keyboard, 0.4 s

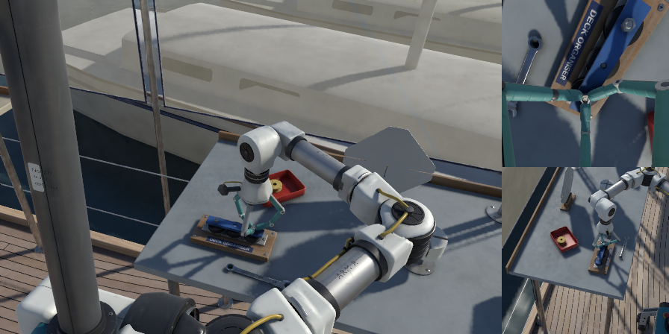R 37 825 774, 0 100 0, 34 0 94, 9, tips 0 -11 167, 10 5 167, -10 6 168. Camera 855, 2 61 79, 100 -4 0

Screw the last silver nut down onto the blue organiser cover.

> e48 x9 thumb 0 1 0 index -2 -1 0 middle 1 0 0
